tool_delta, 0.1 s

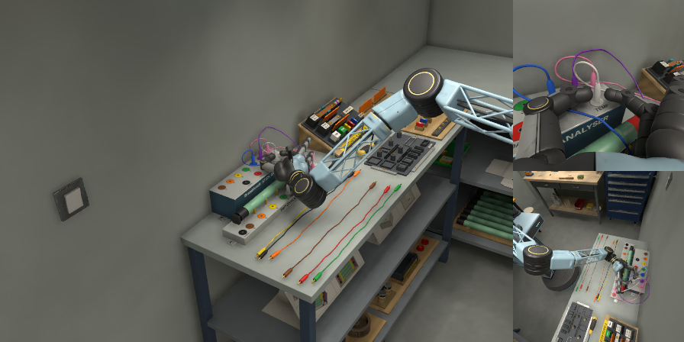R 5 984 1702, -35 2 94, 94 -1 35, 18, tips 0 -21 158, 30 123 159, 0 19 160, -30 128 154. Base. Camera 1099, -4 52 85, 100 7 0

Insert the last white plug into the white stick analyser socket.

R500499487498502501499t500500500i500503497m500500500r500502498 B500500500
